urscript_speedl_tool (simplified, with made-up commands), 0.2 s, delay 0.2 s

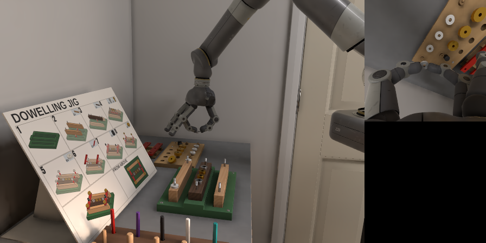R 66 308 1154, -5 100 -1, -95 -6 -31, 11, tips 0 -19 158, 30 114 166, 0 15 160, -30 114 165. Base. Camera 1243, 0 23 97, 100 -2 0

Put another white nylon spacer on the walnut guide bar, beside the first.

speedl(in_tool([0.172, 0.071, -0.024, 0.00, 0.00, 0.00]), a=5)
rq_move(255)
set_thumb([0.000, 0.000, 0.000])
set_index([0.000, 0.000, 0.000])
set_middle([0.000, 0.000, 0.000])
set_ring([0.000, 0.000, 0.000])
set_base([0.000, 0.000, 0.00])
